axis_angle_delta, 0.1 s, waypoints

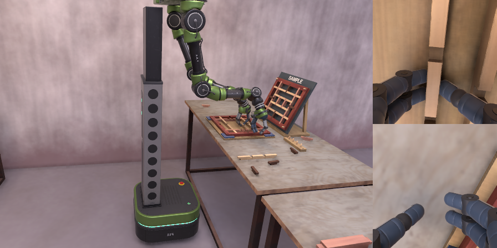R 528 -297 75, 0 0 -100, -46 89 0, 23, tips 0 -21 145, 12 19 147, -12 19 147. L 552 -13 15, -5 0 -100, 100 -1 -5, 8, tips 0 11 143, 12 -14 146, -12 -14 146. Base. Camera -296 -1723 677, 23 91 -34, 97 -22 5

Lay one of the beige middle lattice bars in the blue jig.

right position: 0.1 0.0 -0.1; rotation: 0.23 -0.06 -0.97 0.7; gripper: 2.3; thumb: 0.0 0.0 0.0; index: 0.0 0.0 0.0; middle: 0.0 0.0 0.0
left position: -0.3 0.2 -0.7; rotation: 0.62 0.78 0.13 0.5; gripper: 1.2; thumb: 0.0 0.3 0.0; index: 0.0 -0.2 0.0; middle: 0.0 -0.2 0.0
base: 0.0 0.0 0.0
